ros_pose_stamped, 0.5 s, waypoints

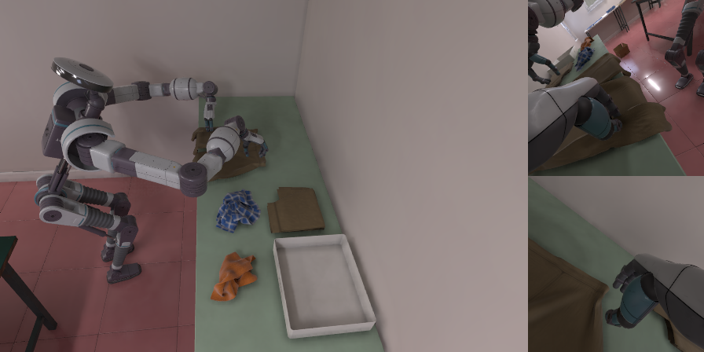R 868 -264 114, 0 0 -100, 96 -27 0, 52, tips 21 22 153, 30 94 155, 6 94 154. L 764 171 32, -1 -2 -100, 35 94 -2, 0, tips 23 -53 151, 29 -71 155, 6 -66 152. Base. Camera 137 -1584 1371, 38 62 -69, 88 -47 6
right_pose: {position: {x: 0.8675, y: -0.2643, z: 0.1143}, orientation: {x: -0.797, y: -0.604, z: 0.001, w: 0.001}}
right_gripper: {position: 0.0521}
right_thumb: {thumb_x: 0.0215, thumb_y: 0.0217, thumb_z: 0.1531}
right_index: {index_x: 0.0299, index_y: 0.0942, index_z: 0.1545}
right_middle: {middle_x: 0.0061, middle_y: 0.0944, middle_z: 0.1543}
left_pose: {position: {x: 0.7641, y: 0.1707, z: 0.0318}, orientation: {x: -0.177, y: -0.984, z: 0.011, w: 0.003}}
left_gripper: {position: 0.0000}
left_thumb: {thumb_x: 0.0229, thumb_y: -0.0526, thumb_z: 0.1510}
left_index: {index_x: 0.0291, index_y: -0.0711, index_z: 0.1546}
left_middle: {middle_x: 0.0064, middle_y: -0.0657, middle_z: 0.1521}
base: {forward: 0.0000, left: 0.0000, turn_left: 0.000}

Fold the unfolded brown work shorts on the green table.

right_pose: {position: {x: 0.8675, y: -0.2643, z: 0.1144}, orientation: {x: -0.797, y: -0.604, z: 0.001, w: 0.001}}
right_thumb: {thumb_x: 0.0216, thumb_y: 0.0216, thumb_z: 0.1531}
right_index: {index_x: 0.0299, index_y: 0.0946, index_z: 0.1545}
right_middle: {middle_x: 0.0060, middle_y: 0.0943, middle_z: 0.1543}
left_pose: {position: {x: 0.7736, y: 0.1914, z: 0.0663}, orientation: {x: -0.177, y: -0.980, z: 0.093, w: 0.018}}
left_thumb: {thumb_x: 0.0243, thumb_y: -0.0699, thumb_z: 0.1438}
left_index: {index_x: 0.0289, index_y: -0.0544, index_z: 0.1483}
left_middle: {middle_x: 0.0066, middle_y: -0.0630, middle_z: 0.1505}
base: {forward: 0.0001, left: 0.0000, turn_left: 0.000}
